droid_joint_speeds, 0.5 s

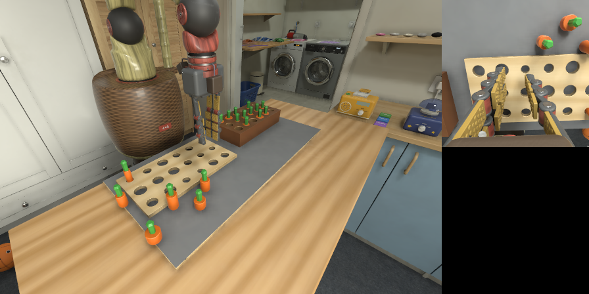R joints 6 4 51 83 1 41 -10, 561 -54 147, 0 1 -100, 6 -100 -1, 29. Torso joints 263. Camera 933 -354 419, -61 57 -55, 69 72 -2

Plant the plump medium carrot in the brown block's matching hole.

[0.16, 0.28, -0.07, -0.25, 0.00, 0.04, -0.16, 0.78, 0.000]
